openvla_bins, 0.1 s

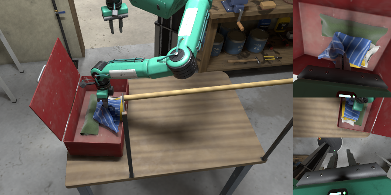R -142 -320 1213, -1 64 76, -95 23 -21, 30. L -201 39 1265, 0 75 66, 3 -66 75, 2. Base. Camera 1091, 0 -64 -77

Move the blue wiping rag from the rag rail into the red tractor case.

128 128 128 128 128 128 70 128 126 134 123 128 128 12 128 128 128
